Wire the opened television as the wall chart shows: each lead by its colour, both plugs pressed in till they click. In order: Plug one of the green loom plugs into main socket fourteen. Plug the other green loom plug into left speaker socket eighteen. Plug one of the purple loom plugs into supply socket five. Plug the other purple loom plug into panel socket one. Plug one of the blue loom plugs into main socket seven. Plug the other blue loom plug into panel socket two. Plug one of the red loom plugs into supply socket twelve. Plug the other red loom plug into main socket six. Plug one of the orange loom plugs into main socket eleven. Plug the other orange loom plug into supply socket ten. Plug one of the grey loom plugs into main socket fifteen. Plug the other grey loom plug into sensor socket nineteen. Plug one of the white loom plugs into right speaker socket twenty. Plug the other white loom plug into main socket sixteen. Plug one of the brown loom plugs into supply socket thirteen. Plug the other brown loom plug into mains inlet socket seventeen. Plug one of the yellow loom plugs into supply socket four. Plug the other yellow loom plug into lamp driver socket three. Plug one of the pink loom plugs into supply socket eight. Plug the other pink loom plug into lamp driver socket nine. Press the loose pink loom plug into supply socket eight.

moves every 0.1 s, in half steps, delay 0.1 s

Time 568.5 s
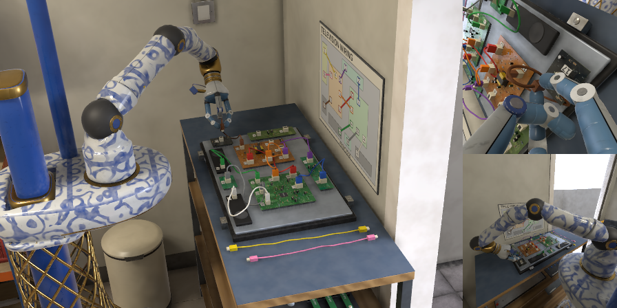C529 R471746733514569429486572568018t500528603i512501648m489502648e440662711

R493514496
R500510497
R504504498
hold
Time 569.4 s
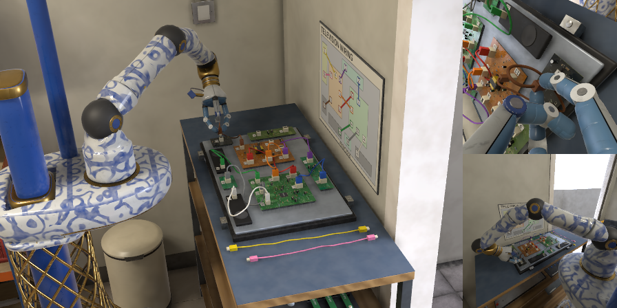C529 R470749732513570430486572568018t500528603i512501648m489502648e441662710

R503504497
R503506497
R501506499
R501504499
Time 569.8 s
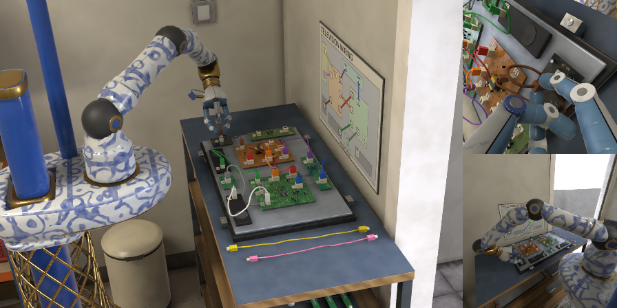C529 R471750731513570430486572568018t500528603i512501648m489502648e441663710

R501506499
R501506499
R500506500
hold
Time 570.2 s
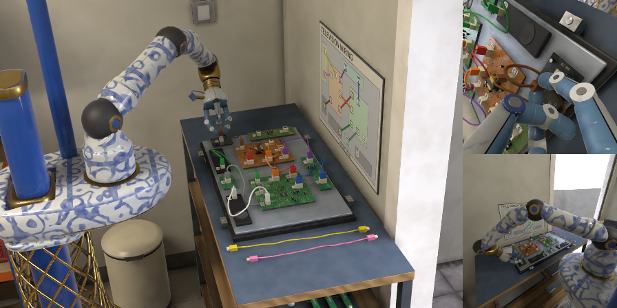C529 R471751732513570430486572568018t500528603i512499648m489500648e441664710

hold
hold
R500502497507500501500
R501502496516500504500
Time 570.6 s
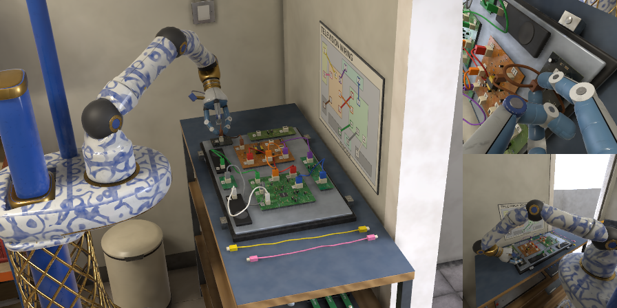C529 R471751732513570430486571569018t500528603i512499647m489500648e442662710

R503502494526500505500
R501500493533500506500
R501500493537500507500
R501502493541500508500
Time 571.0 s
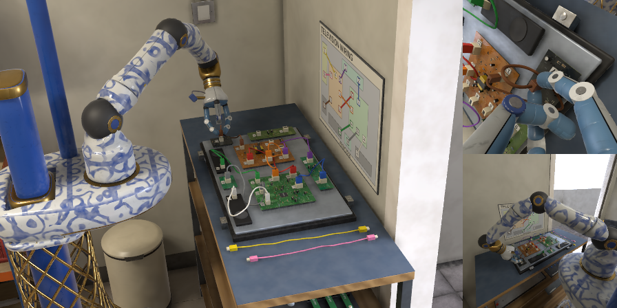C529 R471751731511581443484558580018t500528603i512498647m489499647e444654703

R501502493544500508500
R501504493544498508500
R501504493541498508500
R501502493541500508500
